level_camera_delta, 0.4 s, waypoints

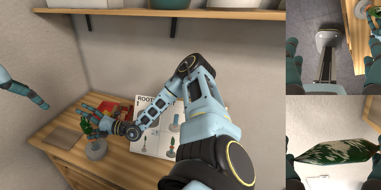R -244 419 391, -97 4 24, 4 100 -1, 112, tips 19 -79 124, 19 78 123, -19 79 124, -19 -80 123. L -300 211 210, 0 100 0, 57 0 82, 112, tips 19 66 131, 19 -66 131, -19 -66 131, -19 66 131. Base. Head -55 35. Camera 642, 0 58 82, 100 0 0

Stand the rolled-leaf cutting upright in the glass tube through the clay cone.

R520500495t500500500i500500500m500500500r500504502 L500500500500500500500 B500500500
